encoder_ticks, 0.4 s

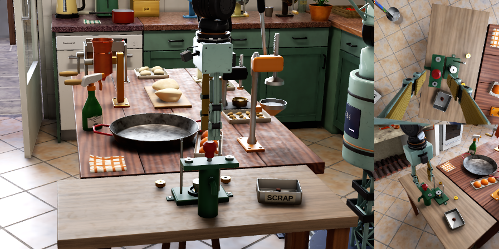R joints -35 51 70 0 60 34, 819 545 1024, 0 0 -100, 1 -100 0, 74. Torso joints 160. Camera 1190 2127 1562, -18 -93 -31, -98 18 1
1653,2627,2841,2046,2725,2438,74,160

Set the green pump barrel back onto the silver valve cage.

1655,2650,2858,2050,2684,2435,74,160
